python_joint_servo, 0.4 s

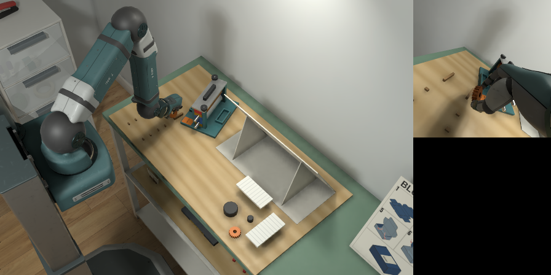R joints -23 60 124 -50 16, 490 208 78, 10 22 -97, 97 18 14, 19, tips 15 23 124, 15 70 126, 6 44 67. Torso joints 855. Base. Camera -62 -895 1467, 33 52 -78, 83 -56 -2
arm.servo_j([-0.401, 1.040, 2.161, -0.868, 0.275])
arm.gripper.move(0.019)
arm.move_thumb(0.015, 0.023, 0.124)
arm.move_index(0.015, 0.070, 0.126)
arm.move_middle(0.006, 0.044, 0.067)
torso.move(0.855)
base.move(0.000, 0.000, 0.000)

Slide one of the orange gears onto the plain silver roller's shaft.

arm.servo_j([-0.350, 1.043, 2.214, -0.898, 0.531])
arm.gripper.move(0.004)
arm.move_thumb(0.016, 0.030, 0.123)
arm.move_index(0.016, 0.063, 0.124)
arm.move_middle(0.006, 0.044, 0.066)
